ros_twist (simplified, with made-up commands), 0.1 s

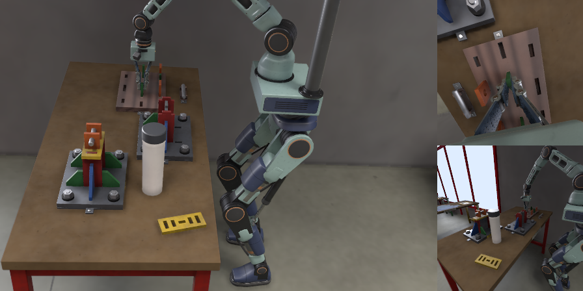R 527 -188 814, 1 -1 -100, 100 1 1, 9. Base. Camera 456 1716 1839, -12 -82 -56, -99 8 10

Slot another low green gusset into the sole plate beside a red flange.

twist: {linear: {x: 0.000, y: -0.001, z: 0.044}, angular: {x: 0.00, y: 0.00, z: 0.00}}
gripper: {position: 0.000}
cmd_vel: {linear: {x: 0.000, y: 0.000}, angular: {z: 0.00}}
